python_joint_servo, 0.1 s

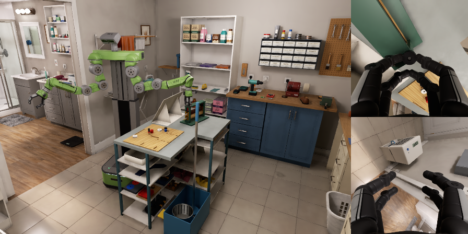R joints 38 -15 82 52 26 -87 25, 547 -554 266, 56 -43 -70, 56 -43 71, 53, tips 19 -34 146, 18 35 146, -18 35 146, -18 -34 146. L joints 99 23 67 16 129 136 -121, -3 729 208, 0 0 -100, 87 48 0, 21, tips 19 18 146, 18 -19 146, -18 -5 145, -18 5 145. Torso joints 757. Base. Camera 2126 1155 896, -91 -23 -35, -25 97 1
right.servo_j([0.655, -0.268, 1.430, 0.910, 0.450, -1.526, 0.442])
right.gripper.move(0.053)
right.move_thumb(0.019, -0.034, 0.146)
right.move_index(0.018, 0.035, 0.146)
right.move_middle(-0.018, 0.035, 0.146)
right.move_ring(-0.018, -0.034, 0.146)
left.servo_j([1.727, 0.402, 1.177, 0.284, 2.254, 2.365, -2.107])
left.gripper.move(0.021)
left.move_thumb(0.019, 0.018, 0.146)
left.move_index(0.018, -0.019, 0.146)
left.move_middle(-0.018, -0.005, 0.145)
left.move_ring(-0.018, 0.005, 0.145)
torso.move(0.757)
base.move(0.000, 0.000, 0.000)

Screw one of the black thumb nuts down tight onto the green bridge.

right.servo_j([0.655, -0.262, 1.414, 0.924, 0.452, -1.533, 0.444])
left.servo_j([1.739, 0.394, 1.203, 0.259, 2.266, 2.351, -2.510])
left.gripper.move(0.006)
left.move_thumb(0.019, 0.010, 0.143)
left.move_index(0.019, -0.007, 0.143)
left.move_middle(-0.018, 0.006, 0.140)
left.move_ring(-0.018, -0.006, 0.140)
